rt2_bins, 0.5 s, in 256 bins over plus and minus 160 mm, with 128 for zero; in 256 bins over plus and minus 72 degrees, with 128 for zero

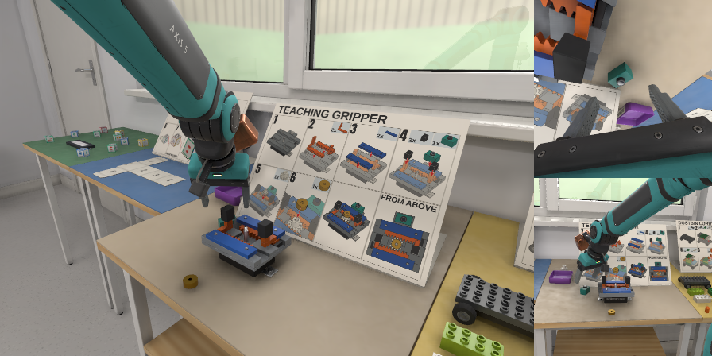R 657 35 71, 43 7 -90, -16 99 1, 78. Camera 78 -177 351, 92 19 -35, 20 -98 -1

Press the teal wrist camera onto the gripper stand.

0 125 128 127 128 132 128 74
